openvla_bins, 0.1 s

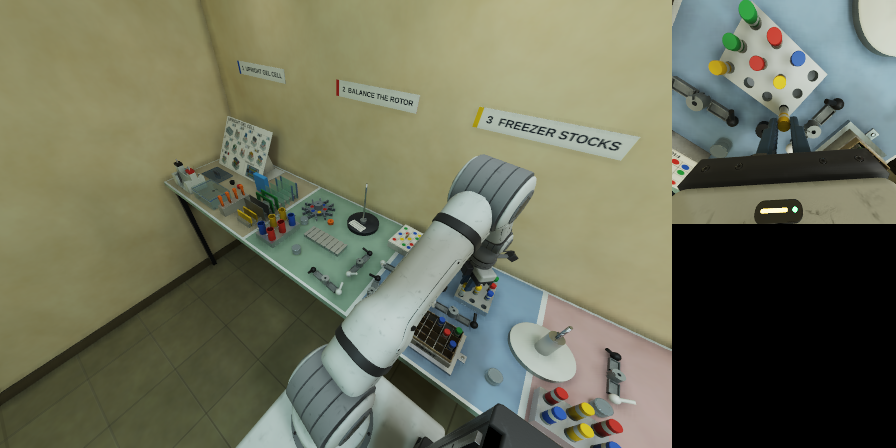R 438 204 842, 0 74 67, 11 67 -74, 17. Base. Camera 1580, 0 -74 -67

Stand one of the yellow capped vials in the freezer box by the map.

125 121 114 128 128 128 28 128 128 128
